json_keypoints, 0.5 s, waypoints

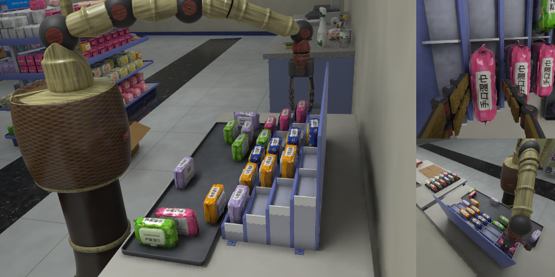R 847 237 174, 0 0 -100, -99 13 0, 52. Base. Camera 780 -1194 678, -20 89 -40, 98 17 -10
{"arm": {"points": [846.4, 237.3, 294.0, 882.4, 232.0, 174.0, 810.7, 241.5, 173.9]}, "base": [0.0, 0.0, 0.000]}

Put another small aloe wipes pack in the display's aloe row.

{"arm": {"points": [840.7, 238.2, 355.4, 876.7, 232.8, 235.4, 804.9, 242.3, 235.3]}, "base": [-0.1, 0.1, 0.000]}
